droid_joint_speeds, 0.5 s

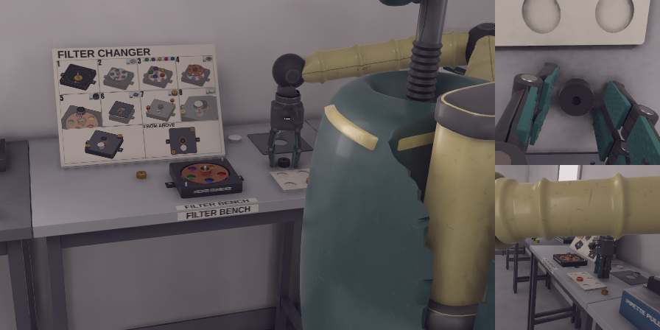R joints 105 51 72 118 96 80 -84, 652 -194 22, 0 0 -100, 53 85 0, 46. Torso joints 481. Base. Camera -641 756 717, 76 -50 -41, -53 -85 4

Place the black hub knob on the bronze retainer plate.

[0.00, 0.00, 0.00, 0.00, 0.00, 0.00, 0.00, 0.81, 0.000, 0.000, 0.000, 0.000]
